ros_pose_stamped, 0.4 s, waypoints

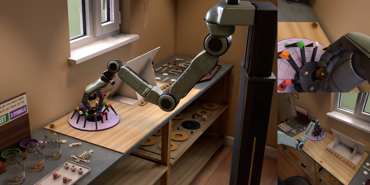R 713 -116 85, -1 -1 -100, 99 15 -1, 28, tips 20 32 148, 31 79 149, 8 79 149, -13 48 79. Base. Camera 281 1857 979, 9 -92 -37, -100 -10 1
pose: {position: {x: 0.7125, y: -0.1160, z: 0.0849}, orientation: {x: -0.651, y: -0.759, z: 0.007, w: 0.001}}
gripper: {position: 0.0278}
thumb: {thumb_x: 0.0196, thumb_y: 0.0324, thumb_z: 0.1482}
index: {index_x: 0.0306, index_y: 0.0794, index_z: 0.1495}
middle: {middle_x: 0.0082, middle_y: 0.0792, middle_z: 0.1494}
ring: {ring_x: -0.0133, ring_y: 0.0483, ring_z: 0.0786}
base: {forward: 0.0000, left: 0.0000, turn_left: 0.000}

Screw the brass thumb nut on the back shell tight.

pose: {position: {x: 0.7130, y: -0.1177, z: 0.0844}, orientation: {x: -0.395, y: -0.919, z: 0.003, w: 0.001}}
gripper: {position: 0.0281}
thumb: {thumb_x: 0.0195, thumb_y: 0.0323, thumb_z: 0.1481}
index: {index_x: 0.0306, index_y: 0.0796, index_z: 0.1495}
middle: {middle_x: 0.0082, middle_y: 0.0795, middle_z: 0.1494}
ring: {ring_x: -0.0134, ring_y: 0.0483, ring_z: 0.0791}
